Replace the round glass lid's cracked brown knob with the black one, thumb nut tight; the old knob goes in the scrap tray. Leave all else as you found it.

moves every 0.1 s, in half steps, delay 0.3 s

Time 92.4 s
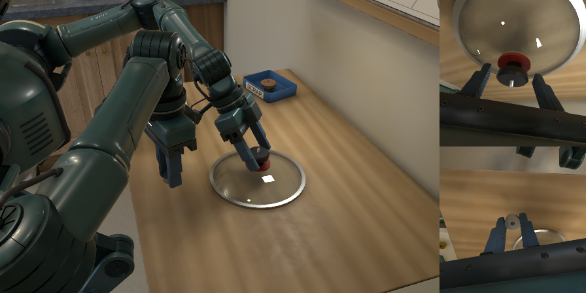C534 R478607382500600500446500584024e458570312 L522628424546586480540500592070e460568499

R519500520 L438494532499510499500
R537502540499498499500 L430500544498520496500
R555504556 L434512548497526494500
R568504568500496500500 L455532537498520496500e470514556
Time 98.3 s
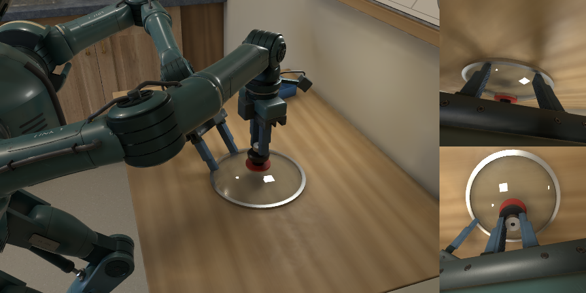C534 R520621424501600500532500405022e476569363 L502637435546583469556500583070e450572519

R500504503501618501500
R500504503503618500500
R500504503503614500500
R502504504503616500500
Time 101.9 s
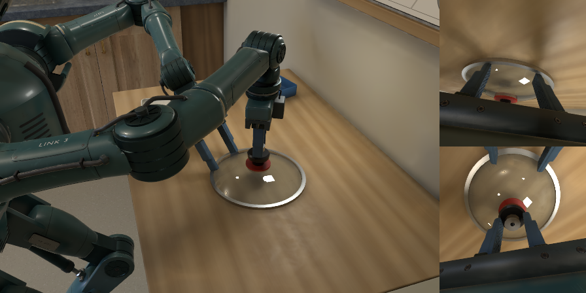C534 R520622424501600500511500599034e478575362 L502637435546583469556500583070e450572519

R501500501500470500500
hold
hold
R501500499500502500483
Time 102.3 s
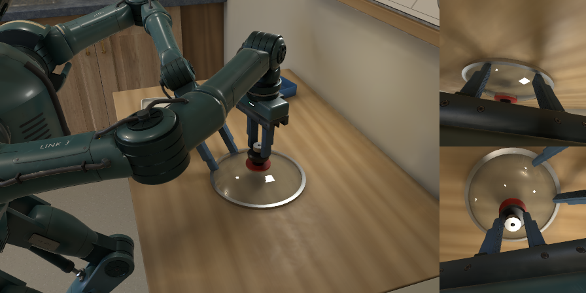C534 R520622424500600500443500582034e478576362 L502637435546583469556500583070e450572519

hold
hold
hold
R501502501500508500500
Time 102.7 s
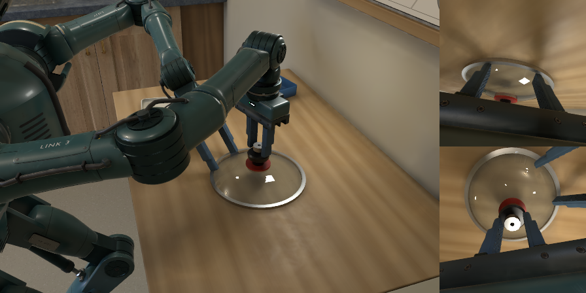C534 R520622424500600500441500581033e478576363 L502637435546583469556500583070e450572519

R501502501500546500500
R501502501500588500490e497490500
R501502501500612500500
R501502501500616500500
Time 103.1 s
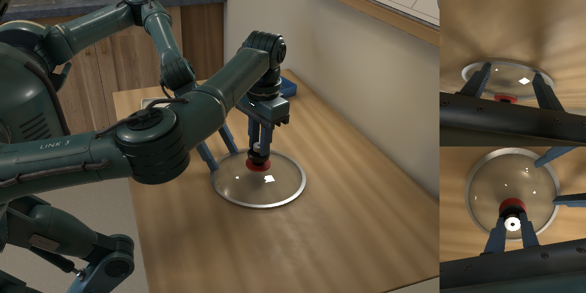C534 R520622424500600500442500581024e478576362 L502637435546583469556500583070e450572519

R501502501501614499500
R501502501503616500500
R501502501503618500500
R501502501503616500500
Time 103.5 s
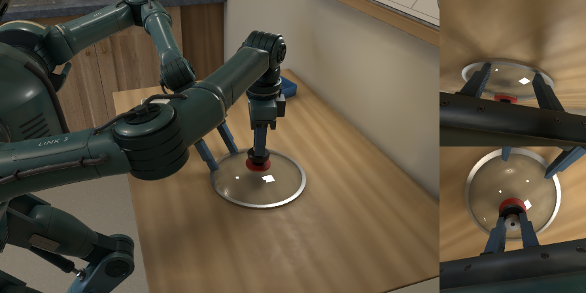C534 R520622424500600499511501599023e477574363 L502637435546583469556500583070e450572519

R501502501503618500500
R501502501503616500500
R501502501500616500500
R501502501500616500500e497486503
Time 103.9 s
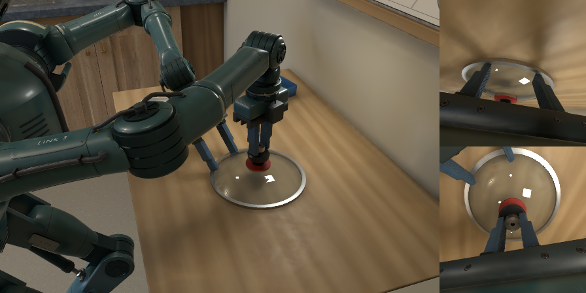C534 R520622424500600499574500567023e477573362 L502637435546583469556500583070e450572519

R501502501500616500500
R501502501501618499500
R501502501503616500500
R501502501503616500500
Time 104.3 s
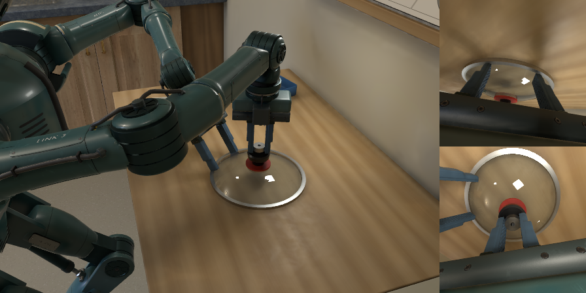C534 R520622424500600500598500480023e477572363 L502637435546583469556500583070e450572519

R501502501501616501500
R501502501501616501500
R501502501501616501500
R501502501501616501500
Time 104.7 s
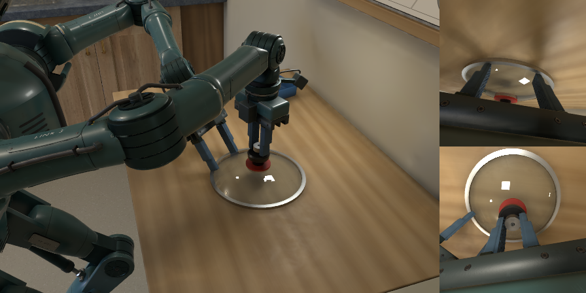C534 R520622424501600500551500414023e476570362 L502637435546583469556500583070e450572519

R501502501503616500500
R501502501501616499500e496482504
R501502501500616500500
R501502501501618501500
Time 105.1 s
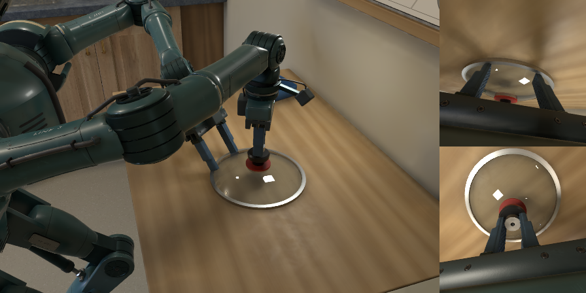C534 R520622424500600500470500405023e476568363 L502637435546583469556500583070e450572519

R501502501503618500500
R501502501503608500511
R501502501500570500500
R503502500500528500500
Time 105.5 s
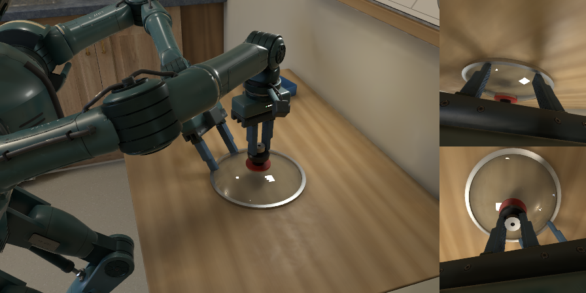C534 R520622424500600499409500458023e475565364 L502637435546583469556500583070e450572519

hold
R501500499500492500500
R500500500500452500500
R500500500500410500500
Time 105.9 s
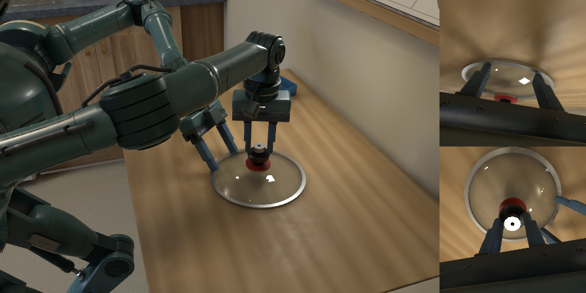C534 R520622424501600500400501509034e475564364 L502637435546583469556500583070e450572519

R501502499497388500500
R501502499499384499500
R501502501499382499500
R501500499500384500500
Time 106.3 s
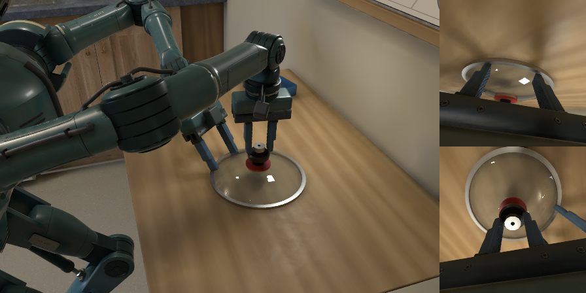C534 R520622424501600500403501477034e475565363 L502637435546583469556500583070e450572519

R500500500499384501500
R501500499499384499500
R501502501499382499500
R503502500500384500500
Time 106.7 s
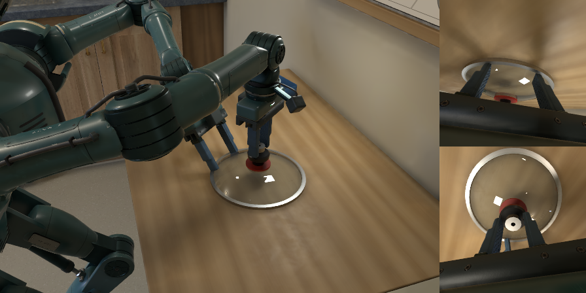C534 R520622424501600500451500413034e476568363 L502637435546583469556500583070e450572519

R501502501500384500500
R500500500499384499500
R500500500499384499500
R501502499499384501500e499502499
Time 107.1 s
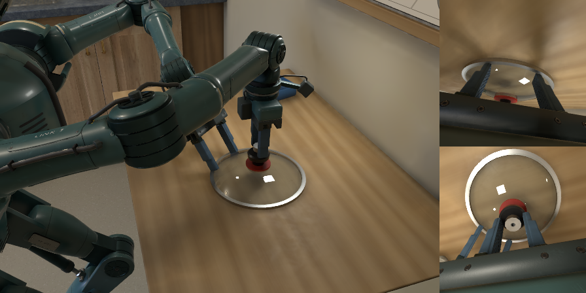C534 R520622424501600500532500405034e476570363 L502637435546583469556500583070e450572519

R501502499499384501500
R501500501499384499500
R501500501500384500500
R501502499500382500500
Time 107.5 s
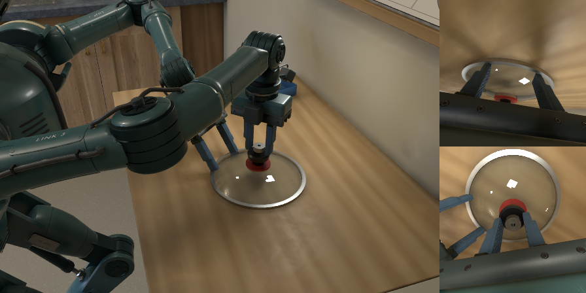C534 R520622424500600500592500460034e477572362 L502637435546583469556500583070e450572519

R500502500500384500500
R500502500499384499500
R501500501499382499500
R503500500500384500500
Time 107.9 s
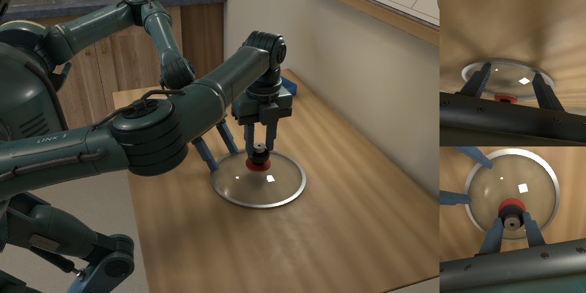C534 R520622424500600500591500541034e477573362 L502637435546583469556500583070e450572519

R501500499499384501500
R500502500497384500500
R500502500499384499500
R500502500500390500500
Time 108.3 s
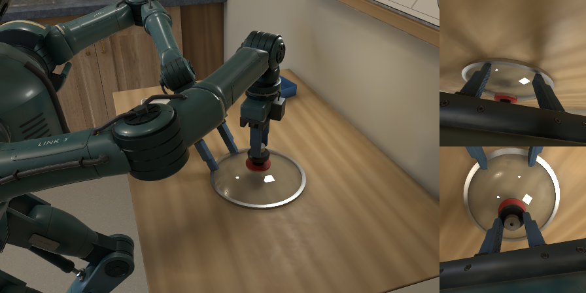C534 R520622424501600500531499595034e477574362 L502637435546583469556500583070e450572519

R501500499500430500500
R501500501500472500500
hold
hold
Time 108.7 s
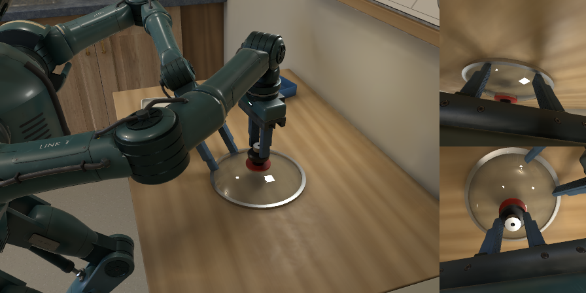C534 R520622424501600500451500587034e478576362 L502637435546583469556500583070e450572519

R500500500500502500483
hold
hold
R501502501
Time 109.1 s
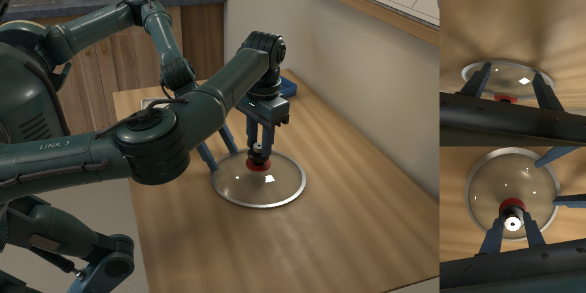C534 R520622424501600500441500581034e478576362 L502637435546583469556500583070e450572519

R501502501500508500500
R501502501500546500500
R501502501501588501490
R501502501501612501500
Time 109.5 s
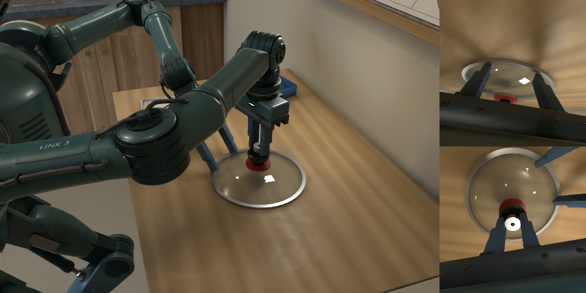C534 R520622424501600500441500581024e478576362 L502637435546583469556500583070e450572519

R501502501501616501500e497488500
R501502501501616501500
R501502501501618501500
R501502501503618500500
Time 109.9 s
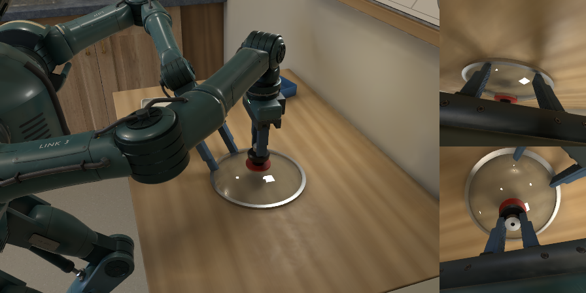C534 R520622424501600500490500600024e478575362 L502637435546583469556500583070e450572519

R501502501503616500500
R501502501503616500500
R501502501501618499500
R501502501501616499500
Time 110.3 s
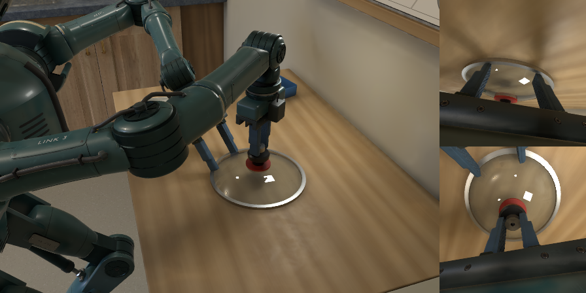C534 R520622424500600499567500574024e477573363 L502637435546583469556500583070e450572519

R501502501501614499500
R501502501503616500500
R501502501503616500500
R501502501500616500500
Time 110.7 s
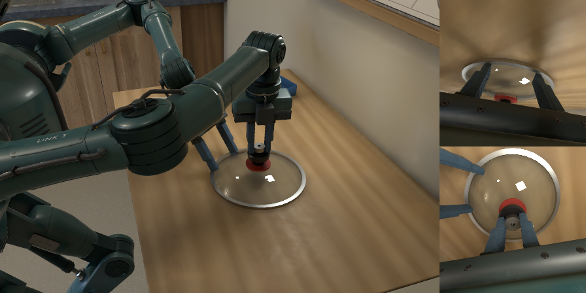C534 R520622424500600500600500500024e477572363 L502637435546583469556500583070e450572519

R501502501501616501500e497486503
R501502501501616501500
R501502501501618501500
R501502501501616501500
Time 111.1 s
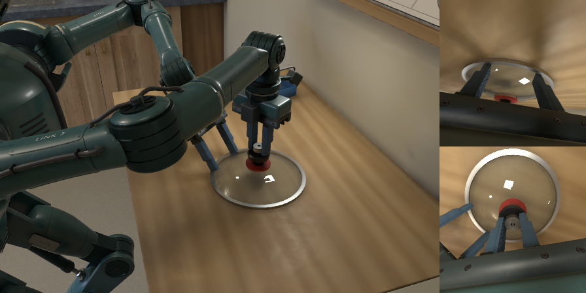C534 R520622424501600500567499426024e477571363 L502637435546583469556500583070e450572519

R501502501503614500500
R501502501503616500500
R501502501503616500500
R501502501501618501500
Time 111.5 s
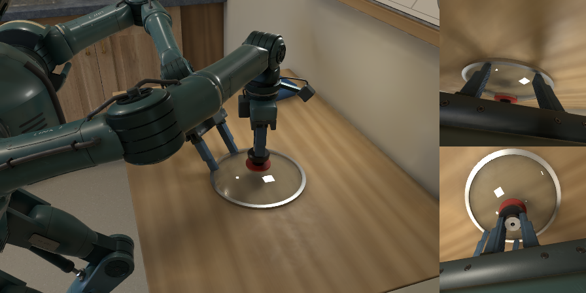C534 R520622424501600499490499400024e476568363 L502637435546583469556500583070e450572519

R501502501503616500500
R501502501503616500500
R501502501503608500510e494482503
R501502501501570501500
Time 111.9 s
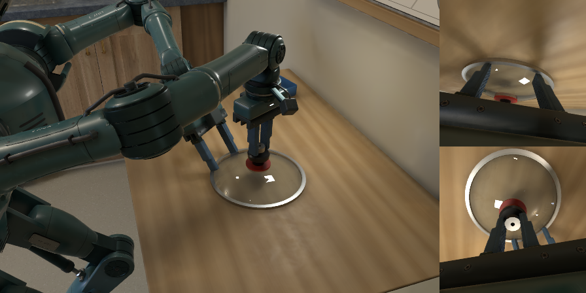C534 R520622424501600499420500440024e475567363 L502637435546583469556500583070e450572519

R501500501500528500500
hold
R500500500500492500500
R501502499500452500500
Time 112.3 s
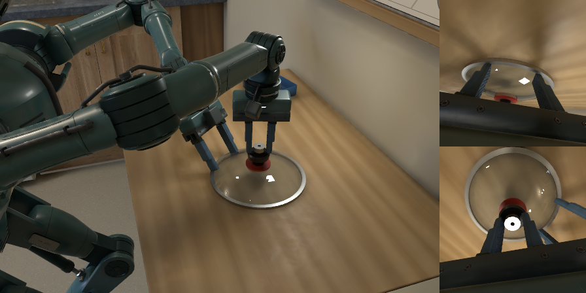C534 R520622424500600500400500507034e474564364 L502637435546583469556500583070e450572519

R501502499500410500500
R501502499500390500500
R501502501499386499500
R503500500499382499500
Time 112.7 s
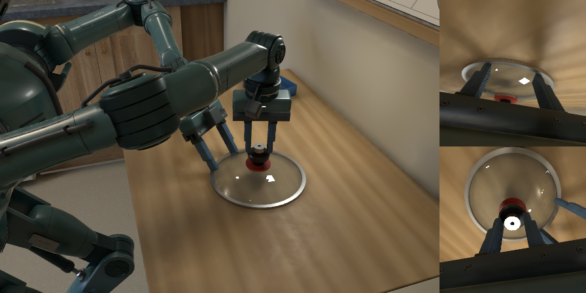C534 R520622424501600500400501496034e475564364 L502637435546583469556500583070e450572519

R500500500499384499500
R501502499500384500500
R500502500499384501500
R503502500499384499500
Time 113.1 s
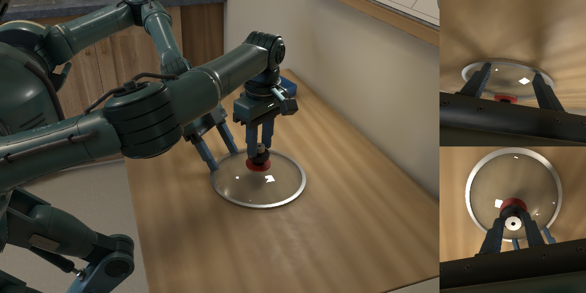C534 R520622424501600500434500425034e476567363 L502637435546583469556500583070e450572519

R501502501499384499500
R501500499500382500500
R500500500499386501500
R501502499499386499500
